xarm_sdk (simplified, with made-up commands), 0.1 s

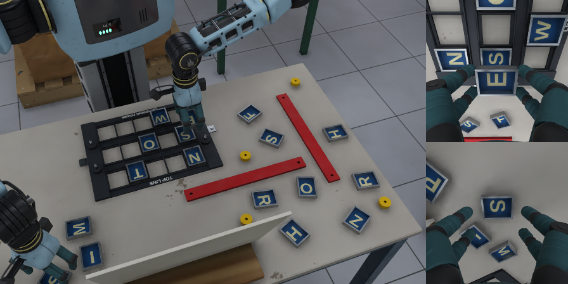R 524 -374 57, -1 1 -100, -76 -65 0, 65, tips 19 -41 131, 19 41 131, -19 41 131, -19 -41 131. L 317 68 72, 0 2 -100, -98 21 1, 55, tips 19 35 131, 19 -37 131, -19 -36 131, -19 36 131. Base. Camera 993 -259 900, -54 32 -78, 51 86 0
right.set_servo_cartesian([523.8, -374.3, 56.7, -179.8, 0.7, -49.3])
right.set_gripper_position(497)
right.move_thumb(18.6, -40.6, 131.1)
right.move_index(18.6, 40.9, 131.2)
right.move_middle(-18.6, 41.1, 131.4)
right.move_ring(-18.6, -40.7, 131.5)
left.set_servo_cartesian([316.7, 68.0, 71.9, 179.6, 1.0, -102.3])
left.set_gripper_position(422)
left.move_thumb(18.6, 35.0, 131.0)
left.move_index(18.6, -36.6, 131.2)
left.move_middle(-18.6, -35.8, 131.1)
left.move_ring(-18.6, 35.5, 131.2)
base.move(0.0, 0.0, 0.0)

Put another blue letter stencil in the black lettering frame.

right.set_servo_cartesian([527.9, -380.6, 52.0, -180.1, 0.3, -47.8])
right.set_gripper_position(500)
right.move_thumb(18.6, -40.8, 131.1)
right.move_index(18.6, 41.5, 131.1)
right.move_middle(-18.6, 41.5, 131.4)
right.move_ring(-18.6, -41.1, 131.5)
left.set_servo_cartesian([297.9, -22.8, 70.6, 179.7, 0.0, -102.3])
left.set_gripper_position(398)
left.move_thumb(18.6, 34.1, 130.9)
left.move_index(18.6, -34.1, 130.7)
left.move_middle(-18.6, -32.5, 130.9)
left.move_ring(-18.6, 32.3, 131.1)
base.move(0.0, 0.1, 0.0)
